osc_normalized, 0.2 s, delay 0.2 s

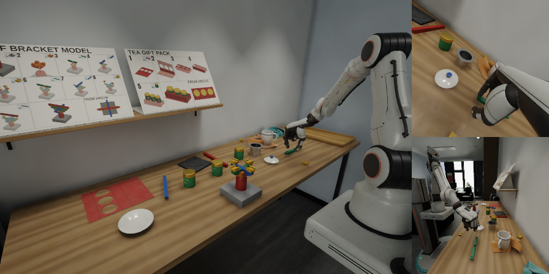R 571 -317 76, 1 0 -100, 100 3 1, 18, tips 21 38 176, 21 94 178, 9 62 105, -14 57 94, -30 55 85. Base. Camera -64 719 536, 78 -52 -34, -56 -83 -1

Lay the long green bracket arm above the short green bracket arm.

[0.000, -0.008, -0.003, 0.000, 0.000, 0.000, 0.73, 0.000, 0.000, 0.000, 0.000, 0.000, 0.000, 0.000, 0.000, 0.000, 0.000, 0.000, 0.000, 0.000, 0.000, 0.000, 0.108, -0.269, -0.003]
